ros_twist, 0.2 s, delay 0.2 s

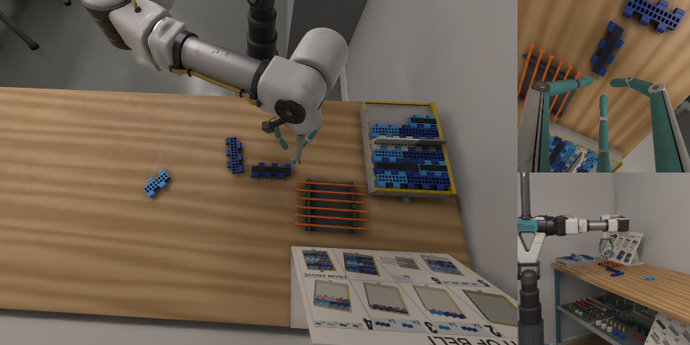R 436 -530 105, 2 -3 -100, -50 87 -3, 32, tips 0 -28 199, 17 10 200, -17 9 199. Base. Camera 511 -807 682, -19 28 -94, 84 54 0

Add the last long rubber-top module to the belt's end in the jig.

twist: {linear: {x: -0.013, y: -0.013, z: -0.114}, angular: {x: 0.00, y: 0.00, z: 0.00}}
gripper: {position: 0.032}
thumb: {thumb_x: 0.000, thumb_y: 0.000, thumb_z: 0.000}
index: {index_x: 0.000, index_y: 0.000, index_z: 0.000}
middle: {middle_x: 0.000, middle_y: 0.000, middle_z: 0.000}
cmd_vel: {linear: {x: 0.000, y: 0.000}, angular: {z: 0.00}}
